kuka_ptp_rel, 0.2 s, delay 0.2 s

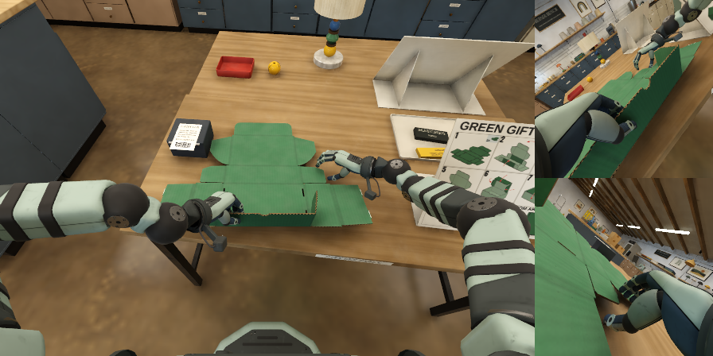R joints 72 36 51 48 -38 -39 -70, 610 -181 26, 16 55 -82, 54 64 54, 43, tips 13 12 104, 17 68 106, 3 68 106, -11 68 102. L joints 92 53 73 137 37 38 -40, 401 73 113, -1 -31 -95, -94 34 -10, 0, tips 18 -36 102, 20 -47 104, 4 -43 105, -10 -38 101. Torso joints 721. Base. Head 0 54. Camera 127 0 664, 58 0 -81, 0 -100 0

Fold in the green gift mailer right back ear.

R: PTP_REL {A1 0.27, A2 -2.47, A3 -0.19, A4 -0.55, A5 0.77, A6 0.64, A7 0.06}
R: GRIP(45.8)
R: SET_thumb({thumb_x -1.2, thumb_y -1.9, thumb_z -0.2})
